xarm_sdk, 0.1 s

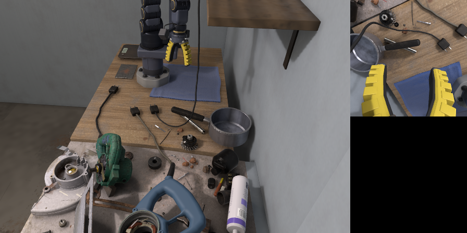R 315 141 282, 19 0 -98, -52 -85 -10, 55. Camera 1140 189 710, -77 -5 -64, -8 100 2
arm.set_servo_cartesian([315.2, 141.0, 281.6, -173.9, -9.2, -32.6])
arm.set_gripper_position(527)

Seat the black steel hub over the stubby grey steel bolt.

arm.set_servo_cartesian([355.1, 115.9, 245.6, -171.2, -16.0, -27.7])
arm.set_gripper_position(512)
